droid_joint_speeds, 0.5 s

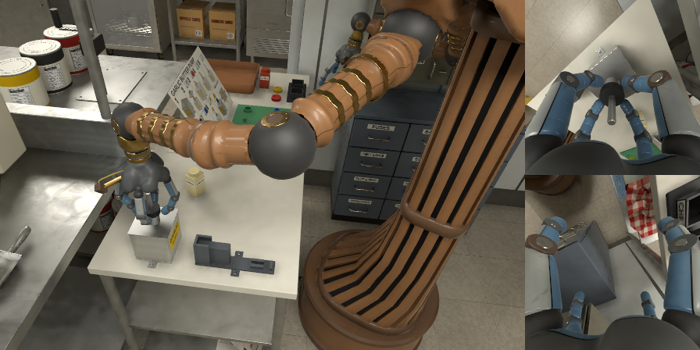R joints -73 -48 77 121 47 -96 58, 459 -487 99, 10 0 -100, 73 -68 7, 195, tips 0 -110 179, 109 0 179, 0 109 179, -109 0 179. L joints 87 83 -106 94 82 -75 -138, 544 659 167, -1 0 -100, 84 55 -1, 53, tips 0 36 179, 36 0 179, 1 -37 179, -36 0 178. Torso joints 449. Base. Camera -80 1126 926, 39 -65 -65, -84 -54 4

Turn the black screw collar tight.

[0.00, 0.00, 0.00, 0.00, 0.00, 0.00, 0.00, 0.00, 0.000, 0.000, 0.000, 0.000, 0.000, 0.000, 0.000, 0.000, 0.000, 0.000, 0.000, 0.000, 0.03, -0.06, 0.07, 0.02, -0.07, -0.06, 1.79, 0.73, 0.000, 0.000, 0.000, 0.000, 0.000, 0.000, 0.000, 0.000, 0.000, 0.000, 0.000, 0.000, -0.001, 0.000, 0.000, 0.000]
